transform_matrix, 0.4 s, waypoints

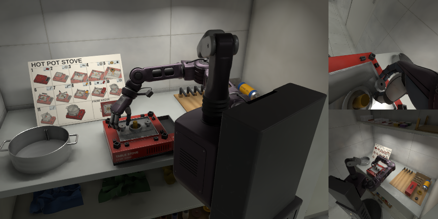R 471 37 90, 0 -1 -100, -11 99 -1, 35, tips 12 16 104, 20 63 106, 6 63 105, -8 33 56, -18 32 50. Base. Camera -339 466 643, 69 -55 -47, -62 -79 1
matrix: -0.994 -0.106 -0.003 0.471 -0.106 0.994 -0.006 0.037 0.003 -0.005 -1.000 0.090; gripper: 0.035; thumb: 0.012 0.016 0.104; index: 0.020 0.063 0.106; middle: 0.006 0.063 0.105; ring: -0.008 0.033 0.056; little: -0.018 0.032 0.050
base: 0.000 0.000 0.000

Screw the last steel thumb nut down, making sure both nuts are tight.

matrix: -0.822 -0.570 -0.006 0.471 -0.570 0.822 0.004 0.037 0.002 0.007 -1.000 0.090; gripper: 0.034; index: 0.020 0.063 0.105
